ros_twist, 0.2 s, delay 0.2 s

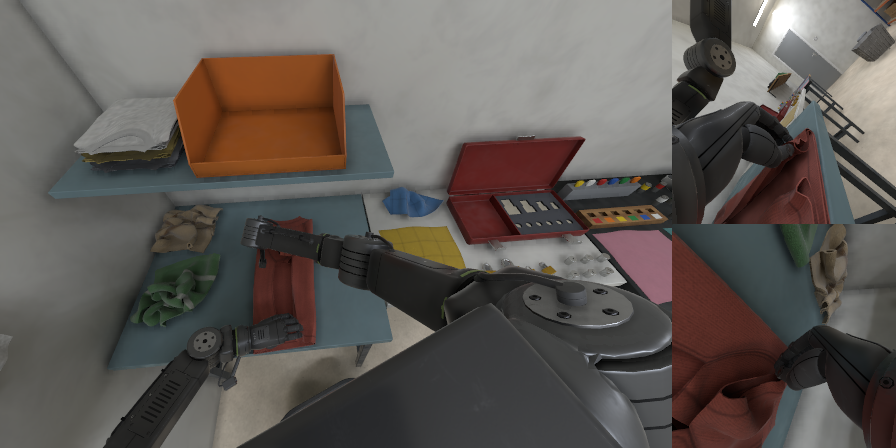R 632 -37 816, 27 -56 -78, 68 69 -25, 0, tips 13 40 101, 17 46 105, 4 48 105, -10 43 102, -24 45 92. L 314 -12 813, 1 -60 -80, 23 78 -58, 0, tips 13 -37 102, 17 -49 105, 3 -49 105, -11 -45 102, -24 -46 92. Base. Head -26 52. Camera 122 -32 1476, 56 -27 -78, -43 -90 0

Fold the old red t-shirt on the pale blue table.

right_twist: {linear: {x: 0.001, y: 0.003, z: -0.001}, angular: {x: 0.01, y: 0.01, z: 0.00}}
right_gripper: {position: 0.000}
right_thumb: {thumb_x: 0.000, thumb_y: 0.000, thumb_z: 0.000}
right_index: {index_x: 0.000, index_y: 0.000, index_z: 0.000}
right_middle: {middle_x: 0.000, middle_y: 0.000, middle_z: 0.000}
right_ring: {ring_x: 0.000, ring_y: 0.000, ring_z: 0.000}
right_little: {little_x: 0.000, little_y: 0.000, little_z: 0.000}
left_twist: {linear: {x: 0.000, y: 0.000, z: 0.000}, angular: {x: 0.00, y: 0.00, z: 0.00}}
left_gripper: {position: 0.000}
left_thumb: {thumb_x: 0.000, thumb_y: 0.000, thumb_z: 0.000}
left_index: {index_x: 0.000, index_y: 0.000, index_z: 0.000}
left_middle: {middle_x: 0.000, middle_y: 0.000, middle_z: 0.000}
left_ring: {ring_x: 0.000, ring_y: 0.000, ring_z: 0.000}
left_little: {little_x: 0.000, little_y: 0.000, little_z: 0.000}
cmd_vel: {linear: {x: 0.000, y: 0.000}, angular: {z: 0.00}}
head: {pan: 0.00, tilt: 0.00}
